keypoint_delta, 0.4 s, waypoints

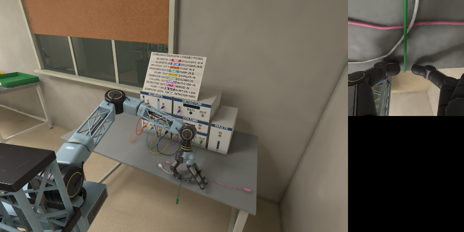R 81 765 718, -7 95 -31, 89 -8 -46, 21, tips 0 -24 158, 30 125 157, 0 21 160, -30 125 157. Base. Camera 774, 2 45 89, 100 -4 0

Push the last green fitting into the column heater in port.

R499504500506501499498501503t500501500i500500500m500498500r500500500 B500500500
